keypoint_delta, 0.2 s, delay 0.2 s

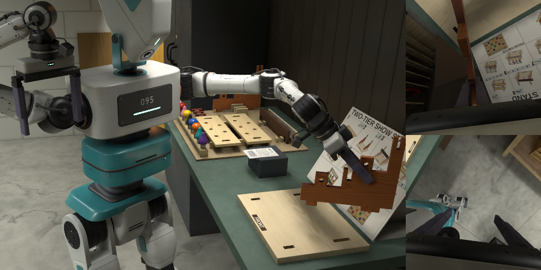R -364 415 1095, 0 100 0, -71 0 -70, 128. L 458 577 1150, 69 71 -11, 17 -1 99, 12. Base. Camera 786, 1 37 93, 100 -2 0

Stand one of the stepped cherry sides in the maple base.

R500500500 L468528471496500520507500543 B500500500
